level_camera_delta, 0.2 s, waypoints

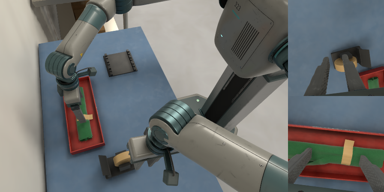R -229 704 393, 0 100 0, 27 0 -96, 110. L 27 580 140, -17 98 -5, -95 -17 -27, 30. Base. Camera 756, 4 84 55, 100 -5 0

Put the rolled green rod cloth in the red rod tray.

R499523499500498500500 L499500500 B500500500
